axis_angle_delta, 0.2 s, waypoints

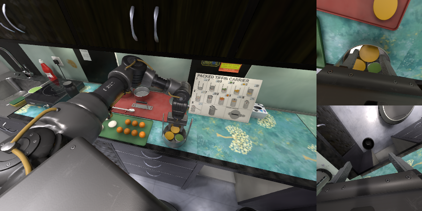R 356 -524 327, 0 0 -100, 0 100 0, 110. L 530 179 58, 0 0 -100, 34 -94 0, 62. Base. Head 33 44. Camera 120 44 663, 61 39 -69, 54 -84 0

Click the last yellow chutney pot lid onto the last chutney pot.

right position: 0.0 0.0 0.0
left position: 0.7 0.3 2.7; rotation: -0.21 0.35 0.91 2.5
base: 0.0 0.0 0.0
